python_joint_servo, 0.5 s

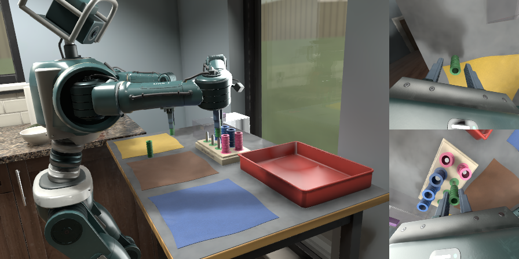R joints 90 29 -81 94 -89 98 -71, 476 -103 125, 0 0 -100, -71 -71 0, 22. L joints 84 61 -88 111 85 -88 25, 426 273 50, 1 0 -100, -43 -90 -1, 51. Torso joints 416. Base. Camera -12 -1052 406, 37 89 -27, 91 -40 -6
right.servo_j([1.571, 0.510, -1.421, 1.635, -1.560, 1.719, -1.231])
right.gripper.move(0.022)
left.servo_j([1.466, 1.067, -1.535, 1.946, 1.492, -1.530, 0.436])
left.gripper.move(0.051)
torso.move(0.416)
base.move(0.000, 0.000, 0.000)

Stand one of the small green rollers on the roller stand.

right.servo_j([1.548, 0.517, -1.470, 1.644, -1.582, 1.661, -1.232])
right.gripper.move(0.019)
